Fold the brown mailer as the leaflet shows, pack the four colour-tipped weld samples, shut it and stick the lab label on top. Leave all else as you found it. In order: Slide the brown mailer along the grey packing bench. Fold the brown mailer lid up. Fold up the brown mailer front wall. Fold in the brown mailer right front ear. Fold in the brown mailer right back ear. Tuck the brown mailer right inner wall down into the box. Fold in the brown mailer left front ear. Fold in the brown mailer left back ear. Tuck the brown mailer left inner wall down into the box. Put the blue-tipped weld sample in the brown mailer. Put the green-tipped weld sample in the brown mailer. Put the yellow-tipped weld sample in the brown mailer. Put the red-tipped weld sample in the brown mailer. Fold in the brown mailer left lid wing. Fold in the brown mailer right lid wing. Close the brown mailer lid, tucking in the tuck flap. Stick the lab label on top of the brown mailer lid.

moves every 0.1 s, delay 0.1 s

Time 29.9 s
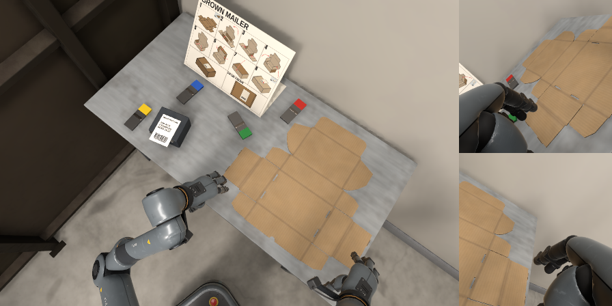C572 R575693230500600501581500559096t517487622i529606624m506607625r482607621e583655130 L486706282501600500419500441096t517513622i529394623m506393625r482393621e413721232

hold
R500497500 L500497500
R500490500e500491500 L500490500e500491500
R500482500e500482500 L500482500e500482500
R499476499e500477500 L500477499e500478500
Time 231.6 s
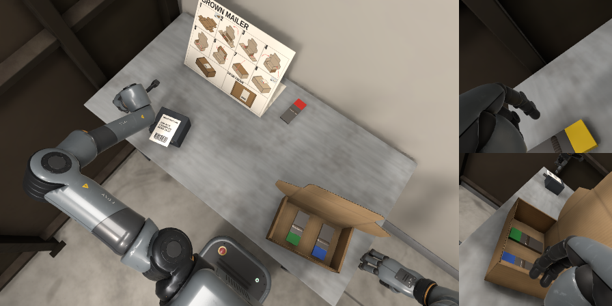C572 R610721226500600500429500570052t517513623i527580624m506581625r484581621e596706136 L410740372505600497586494450052t516500623i528408625m506456575r487460566e409641287

hold
hold
L500499499
hold
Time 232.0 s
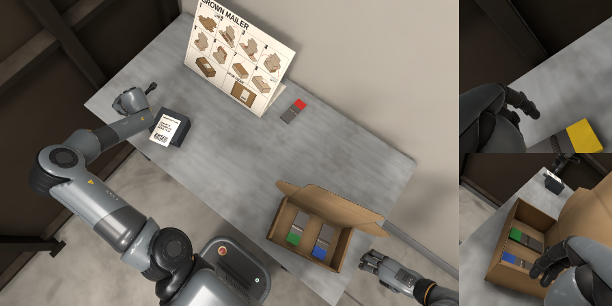C572 R610721225500600500429500570052t517513623i527580624m506581625r484581621e596706136 L409742372505600497587494451052t516500623i528408625m506456575r487460566e409642287

L499502500t501497499i500504499
L499509501t501493494i500509491
L499516501500499500500t500493493i499507492
L499519502t500495493i500504493
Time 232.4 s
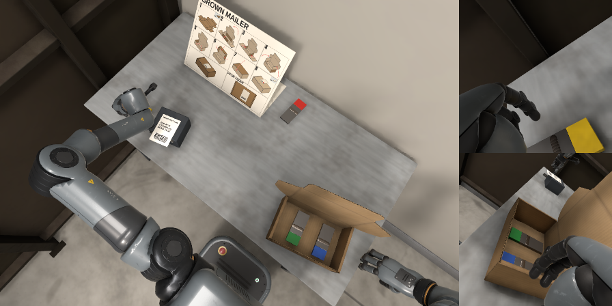C572 R610721225500600500429500570052t517513623i527580624m506581625r484581621e596706136 L409745372505600497587494452042t517494620i527416620m506456575r487460566e410643289

L499518502t500496493i500503495
L499515501t500497500i500504499
L500512500t500491500i499509498m500500498r500500498
L500510500t500499498i500500499m500501500r500500501
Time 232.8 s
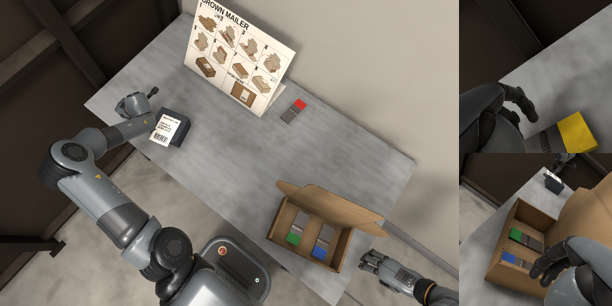C572 R610721226500600500429500570052t517513623i527580624m506581625r484581621e596706136 L409752372505600497588494452034t517489615i527420615m506456575r487460566e412646292

L500509500m500500501r500500501
L500507500
L500506500
L500506500i500499500
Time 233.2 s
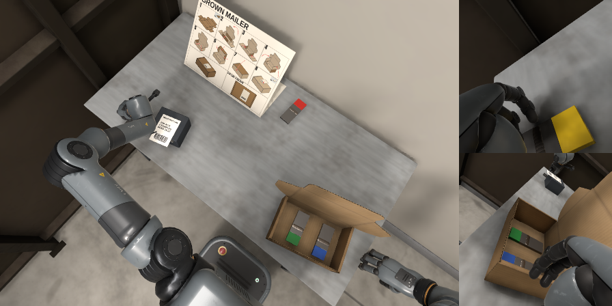C572 R610721226500600500429500570052t517513623i527580624m506581625r484581621e596706136 L409756373505600497588494452034t517488612i527420613m506456575r487460567e413648293

L500505500
hold
hold
Lt500500499i500500499
